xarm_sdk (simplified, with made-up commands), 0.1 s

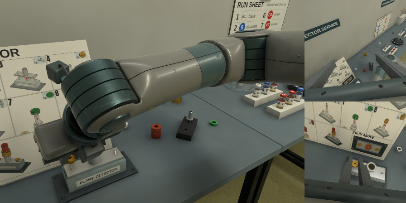R 629 67 83, 63 5 -77, 8 -100 0, 18. L 555 40 590, 60 -58 -55, -67 -74 6, 128. Camera 238 143 402, 72 -52 -46, -57 -82 3
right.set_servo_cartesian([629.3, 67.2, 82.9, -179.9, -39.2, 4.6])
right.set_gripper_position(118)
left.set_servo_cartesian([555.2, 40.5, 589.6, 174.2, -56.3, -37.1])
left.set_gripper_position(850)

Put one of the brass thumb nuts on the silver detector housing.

right.set_servo_cartesian([629.3, 67.1, 79.2, -179.9, -39.2, 4.5])
right.set_gripper_position(0)
left.set_servo_cartesian([555.1, 40.2, 589.6, 174.4, -56.3, -37.2])
